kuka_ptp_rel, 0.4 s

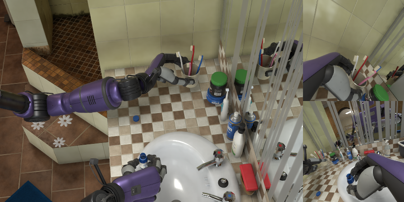R joints 61 21 -84 114 11 -59 125, 661 193 986, 7 78 -62, 100 -9 1, 27, tips 26 54 217, 41 107 220, 11 108 219, -18 75 98, -39 73 89. L joints 19 25 -8 102 -24 -72 125, 907 634 981, 88 2 -47, 3 -100 2, 70, tips 27 -32 218, 42 -130 220, 11 -128 219, -18 -75 98, -39 -73 89. Torso joints 530. Camera 651 -658 2458, 4 61 -79, 99 -11 -4

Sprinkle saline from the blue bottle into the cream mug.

R: PTP_REL {A1 -0.09, A2 -0.14, A3 -0.06, A4 -0.09, A5 -0.24, A6 -0.20, A7 0.06}
R: GRIP(13.1)
L: PTP_REL {A1 3.37, A2 -1.73, A3 -0.56, A4 -5.27, A5 -4.10, A6 -1.81, A7 2.99}
L: GRIP(55.3)
L: SET_thumb({thumb_x -1.1, thumb_y 0.0, thumb_z 0.0})
